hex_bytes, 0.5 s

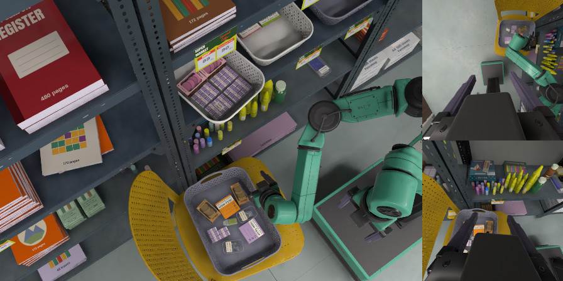R 95 1369 406, -29 71 64, 91 0 42, 69. L 293 955 185, 0 100 0, -55 0 83, 80. Camera 2200, -3 93 37, 100 3 0

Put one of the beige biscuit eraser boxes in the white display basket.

76B8018988008008002448018008D3800800800000
